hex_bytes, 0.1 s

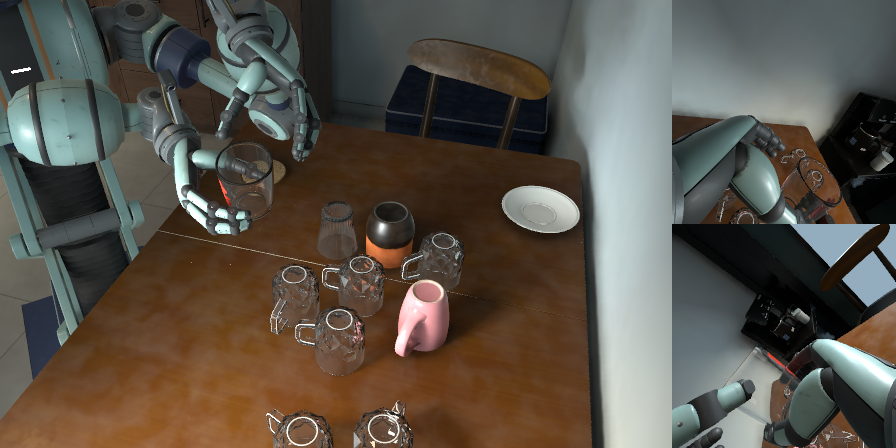R -115 461 607, 96 13 -27, -29 23 -93, 53, tips 15 14 124, 21 82 125, 4 82 125, -12 76 122. L -99 394 638, -27 65 -71, -96 -11 26, 88, tips 15 5 124, 21 -99 126, 4 -98 126, -13 -98 122. Camera 731, 0 65 76, 100 1 0

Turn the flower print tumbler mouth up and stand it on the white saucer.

8008008008008008009AE8008008008008008008008008008008008007EF7FB851800800800156800800800800800800800800800800800800
